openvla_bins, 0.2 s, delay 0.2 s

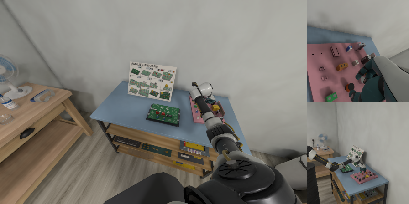R 408 15 831, -2 73 68, 86 -34 38, 16, tips 15 25 124, 15 68 125, 7 43 74, -10 40 66, -22 39 60. Base. Head -26 41. Camera 636, 1 -73 -68

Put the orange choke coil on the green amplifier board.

127 134 133 128 128 128 42 128 128 128 128 128 128 128 128 128 128 128 128 128 128 128 128 128 128 128 128
